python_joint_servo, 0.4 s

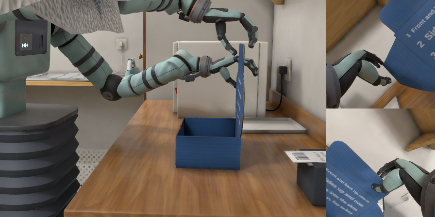R joints 87 38 -67 96 59 -95 108, 611 -36 274, 42 0 -91, 91 -1 42, 28, tips 13 19 104, 18 59 105, 4 60 105. L joints 31 27 -18 98 4 -38 49, 644 184 175, 76 -12 -64, -64 10 -77, 42, tips 13 -12 105, 18 -67 105, 3 -67 105. Torso joints 297. Base. Camera 546 -1027 298, -12 98 -17, 99 12 0
right.servo_j([1.526, 0.668, -1.174, 1.674, 1.025, -1.664, 1.890])
right.gripper.move(0.028)
right.move_thumb(0.013, 0.019, 0.104)
right.move_index(0.018, 0.059, 0.105)
right.move_middle(0.004, 0.060, 0.105)
left.servo_j([0.548, 0.475, -0.311, 1.704, 0.067, -0.671, 0.851])
left.gripper.move(0.042)
left.move_thumb(0.013, -0.012, 0.105)
left.move_index(0.018, -0.067, 0.105)
left.move_middle(0.003, -0.067, 0.105)
torso.move(0.297)
base.move(0.000, 0.000, 0.000)

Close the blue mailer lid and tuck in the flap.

right.gripper.move(0.016)
right.move_thumb(0.013, 0.024, 0.104)
right.move_index(0.018, 0.052, 0.105)
right.move_middle(0.004, 0.053, 0.105)
left.gripper.move(0.043)
left.move_thumb(0.013, -0.011, 0.105)
